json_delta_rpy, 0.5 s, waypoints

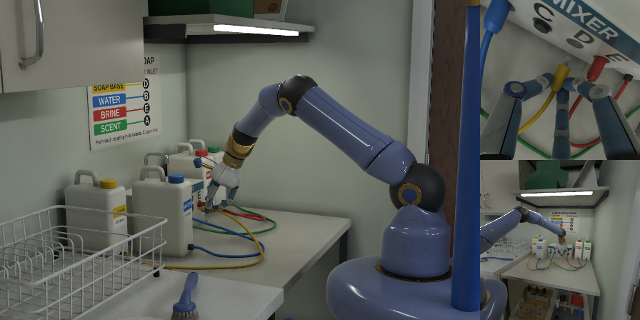R 686 -240 949, 45 0 -89, 1 -100 0, 10, tips 0 -17 149, 8 8 147, -6 8 146. Camera -163 1237 1389, 45 -88 -17, -89 -45 -1

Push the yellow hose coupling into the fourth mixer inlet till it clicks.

{"arm": {"position": {"x": 22.9, "y": 1.4, "z": 0.3}, "rotation": {"roll": -0.2, "pitch": 0.5, "yaw": 0.0}, "grip": 0.09, "thumb": {"thumb_x": 0.0, "thumb_y": 31.8, "thumb_z": -18.5}, "index": {"index_x": -11.0, "index_y": -23.0, "index_z": -12.7}, "middle": {"middle_x": 7.9, "middle_y": -22.0, "middle_z": -11.4}}}
